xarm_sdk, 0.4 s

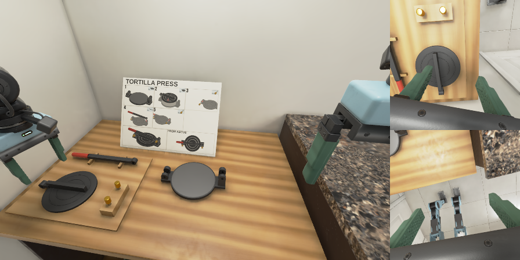R 393 -177 1131, 2 0 -100, -2 -100 0, 110. L 461 424 991, -1 -1 -100, -95 30 1, 74. Base. Head 8 34. Camera 207 13 1314, 82 12 -56, 15 -99 0
right.set_servo_cartesian([393.4, -177.1, 1130.8, 179.7, -0.9, -1.3])
right.set_gripper_position(850)
left.set_servo_cartesian([461.3, 423.5, 991.4, 179.5, -0.6, -107.4])
left.set_gripper_position(571)
base.move(0.0, 0.0, 0.0)
head.move(8.5, 34.4)

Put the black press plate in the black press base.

right.set_servo_cartesian([393.4, -176.9, 1130.8, 179.7, -0.9, -1.3])
left.set_servo_cartesian([506.5, 481.6, 960.9, 179.6, -0.2, -92.0])
left.set_gripper_position(547)
